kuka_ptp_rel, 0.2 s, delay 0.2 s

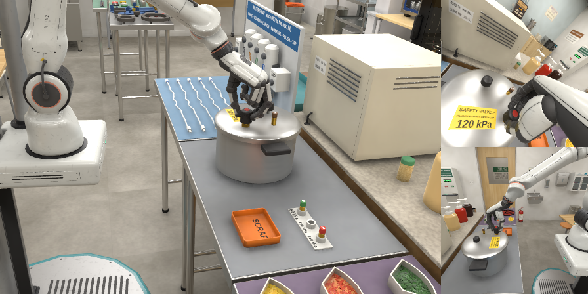R joints -4 3 119 -38 30 38, 620 9 222, 1 1 -100, 95 -31 0, 26, tips 22 40 176, 33 87 178, 8 88 178, -14 60 80, -31 59 72. Torso joints 521. Base. Camera 333 -1185 735, 15 87 -46, 99 -15 5

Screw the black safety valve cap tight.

PTP_REL {A1 -3.79, A2 3.38, A3 -4.17, A4 -8.28, A5 14.33, A6 15.17}
GRIP(11.5)
